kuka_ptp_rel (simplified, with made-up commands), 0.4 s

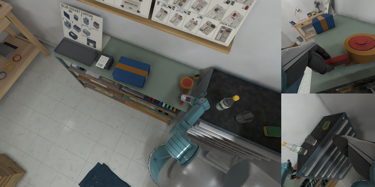R joints -53 33 0 135 57 -13 59, 248 -170 1050, 34 92 -22, 84 -40 -36, 30, tips 56 104 74, 27 144 96, 5 154 102. L joints 16 2 0 76 -39 -93 126, 428 386 884, 30 18 -94, 51 -86 0, 17, tips 14 -29 124, 20 -59 124, 5 -62 126. Torso joints 476. Base. Camera -92 342 2072, 23 25 -94, 72 -70 -1

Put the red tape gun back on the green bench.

R: PTP_REL {A1 -0.15, A2 0.24, A3 -0.02, A4 -0.03, A5 0.16, A6 0.32, A7 -0.07}
R: GRIP(29.7)
L: PTP_REL {A1 -0.24, A2 -0.01, A3 -0.23, A4 1.10, A5 -0.50, A6 -0.38, A7 -0.02}
L: GRIP(3.6)
L: SET_thumb({thumb_x -4.4, thumb_y 25.2, thumb_z 10.3})
L: SET_index({index_x 0.7, index_y -14.2, index_z 5.8})
L: SET_middle({middle_x -0.2, middle_y -11.4, middle_z 5.5})
